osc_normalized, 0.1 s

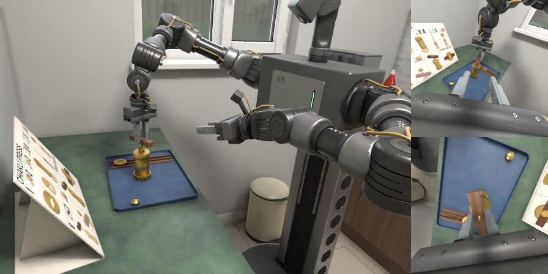R 548 -290 163, 0 1 -100, 93 36 0, 23. L 443 -23 280, 35 -89 -30, -93 -36 0, 44. Camera 867 647 577, -49 -78 -38, -86 51 5

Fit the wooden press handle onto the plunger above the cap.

[0.000, 0.000, 0.000, 0.000, 0.000, 0.000, 0.36, 0.000, 0.000, 0.000, 0.000, 0.000, 0.000, 0.21]
